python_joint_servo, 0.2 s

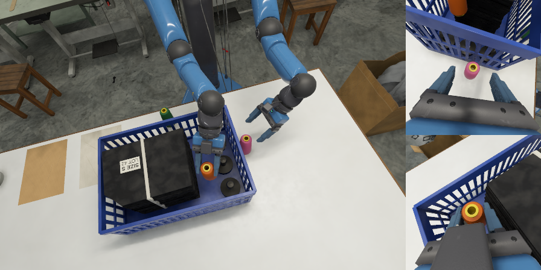R joints -9 53 56 -23 -72 33, 836 -178 210, 63 -28 -72, -41 -91 0, 48. L joints -4 51 54 37 -95 108, 718 32 165, 8 -61 -79, -99 -13 0, 80. Torso joints 631. Camera 1057 -165 885, -46 0 -89, 23 97 -12
right.servo_j([-0.161, 0.918, 0.982, -0.409, -1.250, 0.581])
right.gripper.move(0.048)
left.servo_j([-0.076, 0.889, 0.942, 0.650, -1.651, 1.893])
left.gripper.move(0.080)
torso.move(0.631)

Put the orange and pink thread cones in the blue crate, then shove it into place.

right.servo_j([-0.163, 0.888, 0.910, -0.431, -1.158, 0.625])
right.gripper.move(0.038)
left.servo_j([-0.125, 0.915, 0.831, 0.566, -1.577, 1.880])
